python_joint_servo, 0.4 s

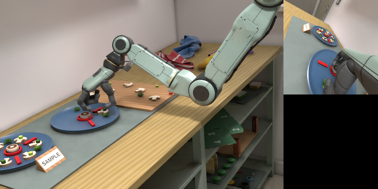R joints -6 28 94 24 -91 -34, 684 165 52, 2 2 -100, 68 73 3, 30, tips 21 22 131, 22 89 130, 8 52 89, -13 48 79. Torso joints 603. Base. Camera -276 1278 627, 53 -78 -34, -84 -53 -10
arm.servo_j([-0.107, 0.489, 1.649, 0.423, -1.591, -0.590])
arm.gripper.move(0.030)
arm.move_thumb(0.021, 0.022, 0.131)
arm.move_index(0.022, 0.089, 0.130)
arm.move_middle(0.008, 0.052, 0.089)
arm.move_ring(-0.013, 0.048, 0.079)
torso.move(0.603)
base.move(0.000, 0.000, 0.000)

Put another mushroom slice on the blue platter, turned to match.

arm.servo_j([0.040, 0.451, 1.721, 0.401, -1.620, -0.549])
arm.move_thumb(0.022, 0.023, 0.129)
arm.move_ring(-0.013, 0.049, 0.079)
